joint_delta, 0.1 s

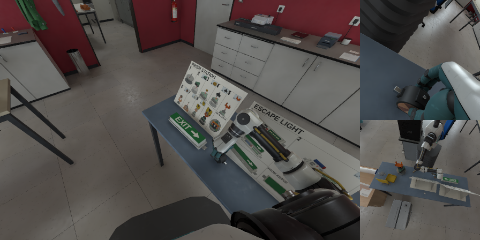R joints -2 48 114 87 -98 -77, 311 -305 64, 0 -1 -100, -22 98 -1, 28, tips 15 25 124, 23 68 125, 6 67 125, -10 40 59, -21 40 54. Torso joints 433. Base. Camera 67 -29 674, 63 -20 -75, -30 -96 0

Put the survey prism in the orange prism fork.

R505542524543514527485t504538484i498480493m499481492r500501498l500501499
